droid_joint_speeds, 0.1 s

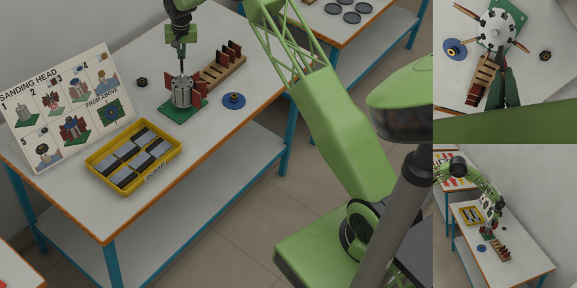R joints 1 58 78 0 44 29, 1022 -15 182, 0 0 -100, 49 87 0, 5. Torso joints 816. Base. Camera -320 775 1506, 53 -38 -76, -56 -83 3

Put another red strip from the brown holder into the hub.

[0.00, 0.06, 0.02, 0.00, -0.08, 0.00, 1.00, 0.000, 0.000, 0.000, 0.00]
